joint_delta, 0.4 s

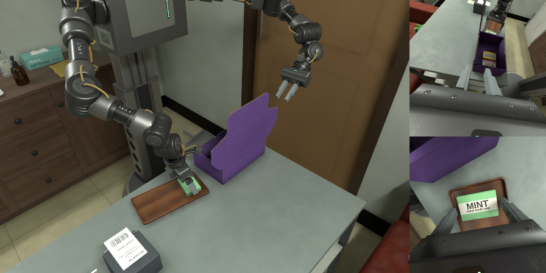R joints 65 31 -96 72 -53 -5 49, 559 -227 808, 6 25 -97, 98 -22 0, 98. L joints 79 39 -100 64 -39 46 39, 631 221 1005, 3 -81 -58, -100 -1 -2, 30. Torso joints 847. Base. Camera 1193 -676 1609, -60 52 -61, 68 73 -5

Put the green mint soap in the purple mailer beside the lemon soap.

R500500500499500500499495
